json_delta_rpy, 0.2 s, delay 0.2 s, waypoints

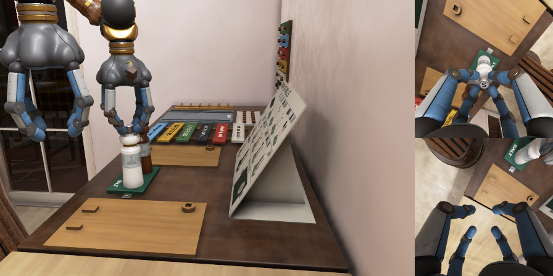R 516 -274 241, 0 0 -100, 97 -25 0, 60, tips 0 -40 179, 40 0 179, 0 40 179, -40 0 179. L 565 -42 180, 0 0 -100, -25 -97 0, 34, tips 0 27 178, 27 0 179, 0 -26 179, -26 0 178. Base. Camera 863 -802 390, -11 95 -30, 99 11 -1

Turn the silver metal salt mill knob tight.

{"right": {"position": {"x": 0.2, "y": 0.1, "z": -0.1}, "rotation": {"roll": -0.1, "pitch": 0.0, "yaw": 0.0}, "thumb": {"thumb_x": 0.0, "thumb_y": -0.1, "thumb_z": 0.0}, "index": {"index_x": -0.5, "index_y": 0.7, "index_z": 0.2}, "middle": {"middle_x": -0.1, "middle_y": 0.1, "middle_z": -0.1}, "ring": {"ring_x": -0.1, "ring_y": 0.0, "ring_z": -0.1}}, "left": {"position": {"x": 0.6, "y": -0.6, "z": -0.5}, "rotation": {"roll": 0.1, "pitch": -0.2, "yaw": -0.5}, "grip": 0.13, "thumb": {"thumb_x": 0.0, "thumb_y": -4.0, "thumb_z": 0.0}, "index": {"index_x": -4.0, "index_y": 0.0, "index_z": 0.0}, "middle": {"middle_x": 0.0, "middle_y": 5.0, "middle_z": 0.0}, "ring": {"ring_x": 3.0, "ring_y": 0.0, "ring_z": 0.0}}, "base": {"forward": 0.5, "left": -0.4, "turn_left": 0.0}}
